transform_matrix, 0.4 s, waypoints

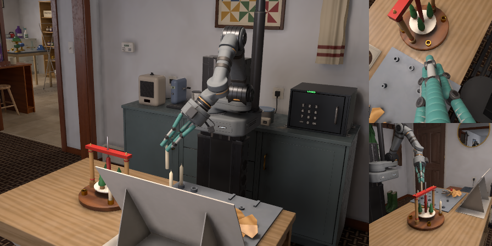R 514 39 198, 43 -49 -76, -39 -86 34, 16. Base. Camera 1651 778 675, -83 -48 -27, -51 86 2
matrix: 0.814 -0.390 0.431 0.514 -0.150 -0.857 -0.492 0.039 0.561 0.336 -0.756 0.198; gripper: 0.016
base: 0.000 0.000 0.000

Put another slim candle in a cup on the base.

matrix: 0.826 -0.253 0.504 0.575 -0.022 -0.908 -0.418 -0.033 0.564 0.334 -0.755 0.179; gripper: 0.006
